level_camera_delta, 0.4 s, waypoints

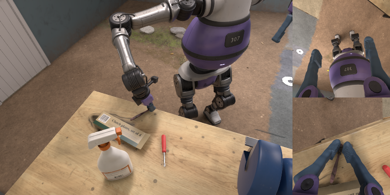R -34 637 514, 24 96 15, 54 0 -84, 7. L 502 383 618, 0 100 0, -95 0 -32, 100. Camera 666, -6 74 67, 100 9 0

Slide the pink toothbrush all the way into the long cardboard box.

R541480434502546493498 L500500500
